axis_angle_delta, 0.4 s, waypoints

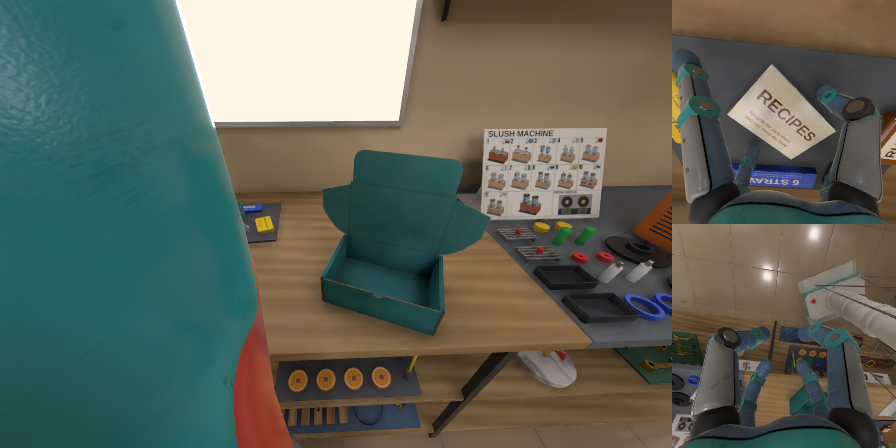R 361 -253 1087, 0 0 -100, -42 91 0, 46, tips 0 -29 123, 29 0 123, 0 30 123, -30 0 123. L 117 751 826, 1 0 -100, -89 -46 0, 92, tips 0 53 123, 95 0 110, 0 -53 123, -93 0 111. Base. Head 60 35. Camera 120 76 1239, 41 70 -58, 86 -51 0

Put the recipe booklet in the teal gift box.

right position: 0.0 0.0 0.0; gripper: 4.6; index: 0.0 0.0 0.0; middle: 0.0 0.0 0.0; ring: 0.0 0.0 0.0
left position: 0.0 0.1 -0.6; gripper: 9.2; thumb: 0.0 -0.1 0.0; index: 0.2 0.0 -0.2; middle: 0.0 -0.1 0.0; ring: -0.3 0.0 -0.3
base: 0.0 0.0 0.0
head: -0.1 0.0
